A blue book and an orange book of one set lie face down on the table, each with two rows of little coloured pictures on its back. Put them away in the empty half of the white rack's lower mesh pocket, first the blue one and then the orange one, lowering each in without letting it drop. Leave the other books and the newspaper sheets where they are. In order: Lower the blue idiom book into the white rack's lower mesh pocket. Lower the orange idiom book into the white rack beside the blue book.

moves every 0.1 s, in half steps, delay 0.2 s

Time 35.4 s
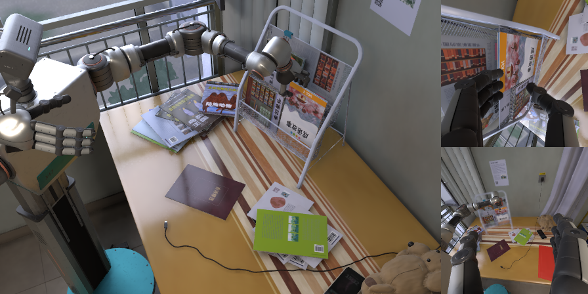C546 R416645414581533549551503414126t500425645i523574647m500574647r477574647e352694341 L555748560537588530432547443040t500530645i523472647m500472647r477473646e465711593

L452500458505500496500
L467500470
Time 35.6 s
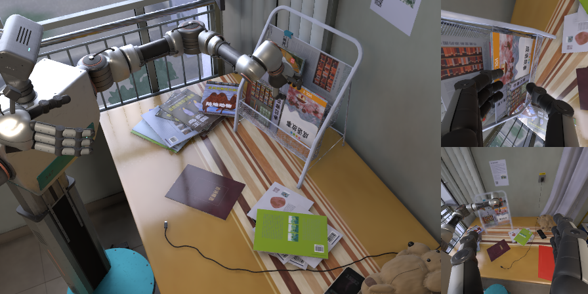C546 R416645414581533549551503414126t500425645i523574647m500574647r477574647e352694341 L548746555539586532434550445040t500530645i523472647m500472647r477472646e464711594

L482502484
L494502495500498500500
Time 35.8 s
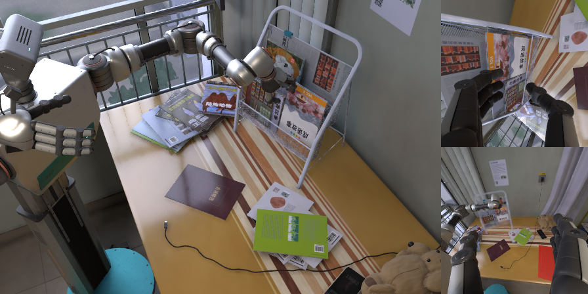C546 R416645414581533549551503414126t500425645i523574647m500574647r477574647e352694341 L543746550541585534435553446040t500530645i523472647m500472647r477472646e464711595

hold
hold
